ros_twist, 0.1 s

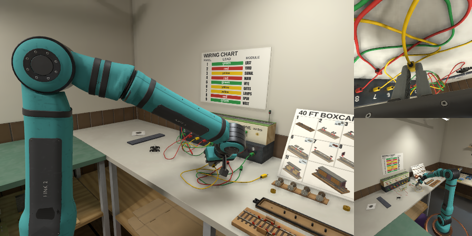R 480 -413 48, 65 29 -71, -41 91 0, 11. Camera -335 -447 417, 95 22 -21, 22 -97 0

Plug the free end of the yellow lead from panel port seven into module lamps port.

twist: {linear: {x: 0.055, y: 0.152, z: 0.156}, angular: {x: 0.00, y: 0.01, z: -0.46}}
gripper: {position: 0.000}
